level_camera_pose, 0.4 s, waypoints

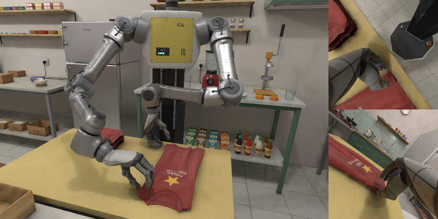R -59 434 563, 47 87 -14, 84 -49 -23, 36, tips 14 24 134, 25 77 135, 7 77 135, -11 77 131. L 7 435 875, 65 74 -18, 71 -67 -21, 38, tips 14 -25 134, 25 -77 135, 6 -81 136, -11 -78 132. Base. Camera 472, 1 31 95, 100 -2 0
R485609391547587486584451477036t500500500i500500500m500500500r500500500 L502609469565574482571433479038t500500500i500500500m500500500r500500500 B500500500

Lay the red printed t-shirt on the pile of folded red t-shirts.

R479606393541590488586457473036r500500501 L497605470558579483576439478036m500504499
